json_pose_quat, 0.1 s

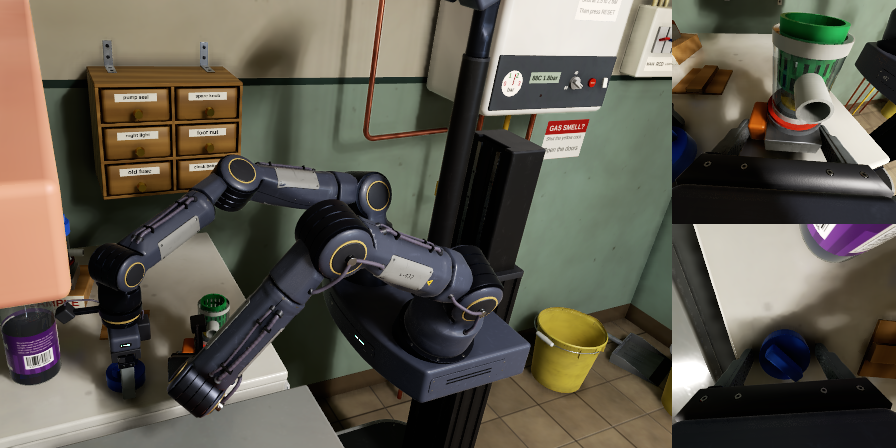R 639 17 16, 0 0 -100, -4 -100 0, 89. L 493 24 18, -28 -84 -47, -95 32 0, 93. Base. Camera 723 897 765, -43 -79 -44, -90 43 10
{"right": {"position": [0.639, 0.017, 0.016], "rotation": [0.001, 1.000, -0.019, 0.000], "gripper": 0.089}, "left": {"position": [0.493, 0.024, 0.018], "rotation": [0.419, 0.500, -0.696, 0.299], "gripper": 0.093}, "base": [0.000, 0.000, 0.000]}

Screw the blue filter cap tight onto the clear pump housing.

{"right": {"gripper": 0.049}, "left": {"rotation": [0.417, 0.500, -0.699, 0.297], "gripper": 0.083}}
